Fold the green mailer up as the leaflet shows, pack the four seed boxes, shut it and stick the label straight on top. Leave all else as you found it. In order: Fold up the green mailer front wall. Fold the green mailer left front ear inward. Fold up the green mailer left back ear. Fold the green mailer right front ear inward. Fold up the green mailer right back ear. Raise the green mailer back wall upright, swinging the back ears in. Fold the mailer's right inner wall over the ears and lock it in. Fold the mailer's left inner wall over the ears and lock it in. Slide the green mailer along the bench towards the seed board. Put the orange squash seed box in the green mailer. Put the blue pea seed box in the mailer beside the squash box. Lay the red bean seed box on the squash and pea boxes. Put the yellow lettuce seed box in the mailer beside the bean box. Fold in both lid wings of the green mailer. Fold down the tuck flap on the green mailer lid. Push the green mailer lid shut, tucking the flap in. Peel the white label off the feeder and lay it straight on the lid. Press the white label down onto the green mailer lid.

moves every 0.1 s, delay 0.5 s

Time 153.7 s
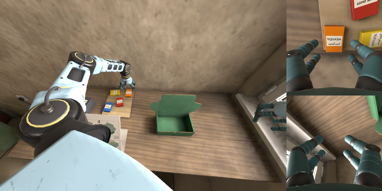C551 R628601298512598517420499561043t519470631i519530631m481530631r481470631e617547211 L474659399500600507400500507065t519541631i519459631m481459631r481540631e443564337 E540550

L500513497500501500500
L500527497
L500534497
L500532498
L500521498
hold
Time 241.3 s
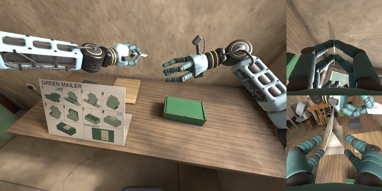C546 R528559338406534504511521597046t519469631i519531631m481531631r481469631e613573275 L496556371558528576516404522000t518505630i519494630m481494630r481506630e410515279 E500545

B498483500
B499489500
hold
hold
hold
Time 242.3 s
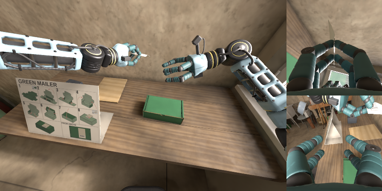C546 R527559338406534504511521597046t519469631i519531631m481531631r481469631e613573276 L495556371558528577516404522000t518505630i519494630m481494630r481506630e410515279 E500545

R530523503t500504501i500497501m500497501r500504501 L528546468504497496500
R525525505500501500500t500504501i500498501m500498501r500502501 L528545467504497496500e528532528
R520529507500502500500t500502500i500498500m500497500r500502500 L528545467505497497500
R514533509500503499500t500510497i500485495m500485495r500515495 L528544469504497497500
R510535510500504499500t500503499i500497499m500497499r500503499 L527544471504497497500
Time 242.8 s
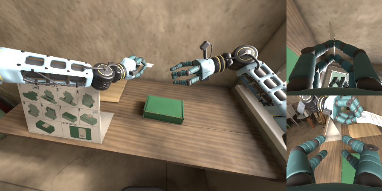C546 R537564339406533504512521597034t519474630i519524630m481525630r481476630e616574271 L503568363556523579513403519000t518505630i519494630m481494630r481506630e411523286 E500545

R506537512500504499500t500507498i500490497m500490497r500510497 L525541474504497497500
R504538512500505500500t500501502i500502503m500502503r500499503 L523540478503497497500
R503539513500505500500m500501503r500499503 L521537483
R503538513500505500500t500501502i500501503m500501503r500499503 L520536488e530531506
R503538513500505499500t500503500i500498501m500498501r500502501e493511503 L518534493e527526503
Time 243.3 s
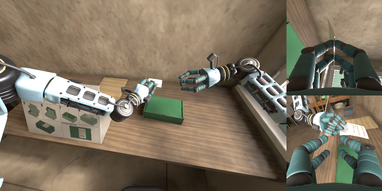C546 R548576341406533506513521597018t519482630i519516630m481516630r481484630e618577266 L515588350553515583507401514000t518505630i519494630m481494630r481506630e422538297 E500545

R503536512500504499500t500503499i500496499m500495499r500505499e493509504 L515530496e523523500
R502525508t500510496i500486494m500485494r500515494 L509521498e516517500
Rt500503499i500495498m500495498r500505498
R499503500t500507497i500488494m500488494r500512494
Rt500497502i500502502m500501501r500499501
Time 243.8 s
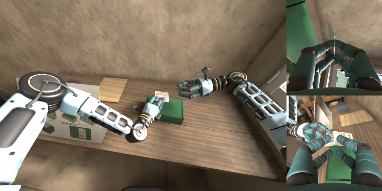C546 R551592347406533512519521596010t519486631i519513631m481513631r481488631e616582266 L525604342551510586503401510000t518505630i519494630m481494630r481506630e436554303 E500545

Rt500499501i500500501m500498500r500501500 L499499499
hold
Rt500499501i500504502m500503501r500497501
Rm500503501
hold
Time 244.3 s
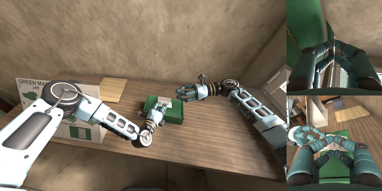C546 R552602351407533515523521595000t519492629i519505629m481506629r481494629e614585266 L530613341551510586503401510000t518505630i519494630m481494630r481506630e442560303 E500545

R500499499
hold
hold
hold
R485503505 L499502502501503500500
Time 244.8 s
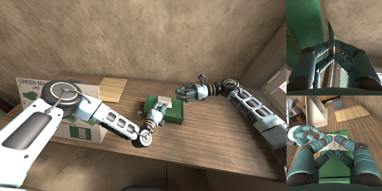C546 R552602351407534515523521595003t519490631i519509631m481509631r481491631e614584267 L530613341551511585503401510000t518505630i519494630m481494630r481506630e442560303 E500545

R473507511 L499504504500505500500e490506499
R464511515 L499506503495504501500e486505499
R464513515 L498506501490502502500e486502499
R470519511 L499505500486501504500e492492500
R478523506 L500505499485501504500
R487518502 L500504499484500504500
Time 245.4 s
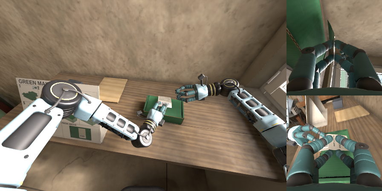C546 R551603352407534515523521595004t519490631i519510631m481510631r481491631e613585267 L530613341551510585504401510000t518505630i519494630m481494630r481506630e442560303 E500545

R494510500 L500505499484500504500
R498508499 L500504499484500505500
R499510499 L499504499484500505500
R499512499 L499503500484500505500t500493497
R499513499 L499503500485500504500
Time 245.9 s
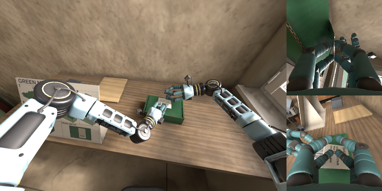C546 R538609357407534515523521595004t519490631i519510631m481510631r481491631e606589274 L530616342554524581508403523000t518505630i519494630m481494630r481506630e438559303 E500545

R499512499 L500502499489501502500
R499512499
R499511499
R499510499
R499509498 L499499499
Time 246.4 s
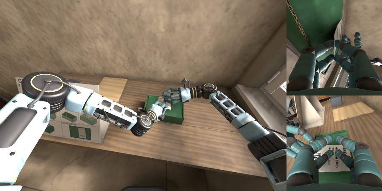C546 R537614358407534515523521595004t519490631i519510631m481510631r481491631e604591274 L530618342551546573514412545000t518506630i519494630m481494630r481506630e437552303 E500545

hold
hold
Rm500503502 L499499500t500494498i500514492m500514493r500487494
Rm500504502 L499497500t500498499i500505498m500505498r500496498
L500496501t500501500i500499500m500499500r500501500
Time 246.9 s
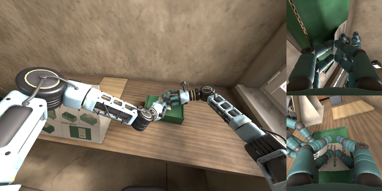C546 R537618358407533515523520595004t519490631i519510631m481508630r481491631e602592275 L530619342551553568516417553000t518506630i519494630m481494630r481506630e437549303 E500545

Rm500505503 L500496501
L500497502t500503500i500498500m500497500r500502500
Rm500506503 L500497502t500501500i500500499m500499500r500500499
L500497502t500508500i500493500m500492500r500508500
R499508498m500507503 L500496501t500506500i500494500m500492500r500507500
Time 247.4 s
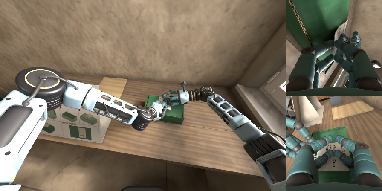C546 R537618359407533516523520595004t519490631i519510631m481507630r481491631e602592275 L530619343551553567516417553000t518506630i519494630m481494630r481506631e437549303 E500545

L500496501t500510501i500489501m500485500r500512501
Rm500508503 L500496501t500505501i500493501r500507501
L500497501t500508500i500491500m500486499r500508500
Rm500509503 L500497501t500506500i500494500m500490499r500506500
Rm500510503 L500496501t500507500i500493500m500490499r500507500
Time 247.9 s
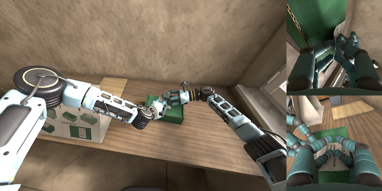C546 R537618359407533516523520595004t519490631i519510631m481508630r481491631e602592275 L530618343551553567516417553002t518510630i519491630m481491631r481508630e437548303 E500545

L500496500t500506500i500494500m500491499r500507500
Rm500511504 L500496497500503500500t500505500i500495500
Rm500511504 L499497494500507500500t500505500i500494500m500493499r500506500
Rm500512504 L498497491500510500500m500495499r500504500
L497498491500509500500t500503500i500496500m500502501r500503500
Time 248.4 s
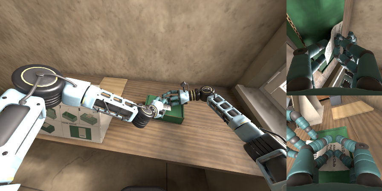C546 R537618359407533516523520595004t519490631i519510631m481507630r481491631e602592275 L530616344551553568516417553026t518521631i519479631m481473631r481521631e437547303 E500545

Rm500512504 L497499490500507500500m500505501r500502500
L496500489t500502500i500498500r500502500
L496499487500502500500
Rm500513504 L496499486t500502500i500498500m500501500r500502500
L496500486500501500500
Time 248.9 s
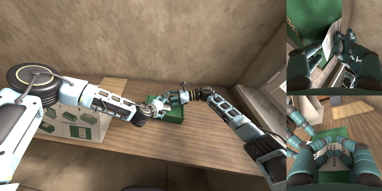C546 R537618359407533516523520595004t519490631i519510631m481508630r481491631e602592276 L531615343555553565519417552042t518529631i519471631m481463630r481529631e435546303 E500545

L496500487
Rm500514504 L497500490
hold
hold
Rm500515505
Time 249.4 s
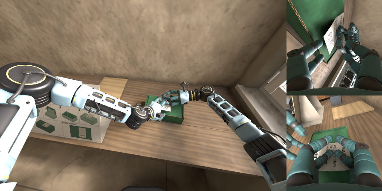C546 R537618359407533516523520595004t519490631i519510631m481508630r481491631e602592276 L529614338559553561523417551047t518532631i519469631m481468631r481531631e432545302 E500545

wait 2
Rm500516505
hold
L500502501
hold
Rm500517505
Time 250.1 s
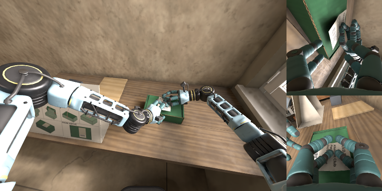C545 R537618359407533515523520595004t519490631i519510631m481509631r481491631e602592276 L528614334559553561523417550049t518532631i519468631m481468631r481532631e430545302 E500545

L500501501
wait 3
R499501498m500518505 L486487494t500503500i500497500m500497500r500503500
R499493497 L472474488500498500500t500505500i500495500m500494500r500506500
R498488493 L462462486500495500500i500495500
R496485488 L461457487500491500500t500505500i500494500m500494500r500506500e469463480
R495488479m500499500 L461454489500488500500t500504500
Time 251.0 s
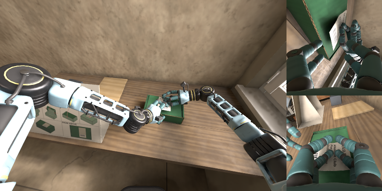C545 R537618359407533515523520595004t519490631i519510631m481509631r481491631e602592276 L528615335559553561523417550049t518532631i519468631m481468631r481532631e431546302 E500545

R494492471m500488497 L462454491500487500500t500505500i500494500m500495500r500505500
R493496467m500486496 L462454492500487501500t500504500r500504500
R492498466m500489496 L463457493500488501500
R492501471 L474469494500491500500
R494504477 L486484496
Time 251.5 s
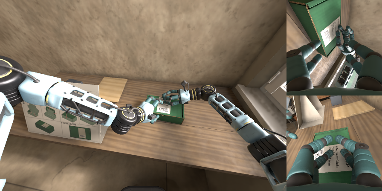C546 R536616356407534515523521595004t519490631i519510631m481524635r481491631e605591273 L518604330556553563521417552058t518537631i519463631m481463631r481537631e420537296 E500545

R496508486
R499512493 L499499500
R499514497
R500514498500499500500
R500509499
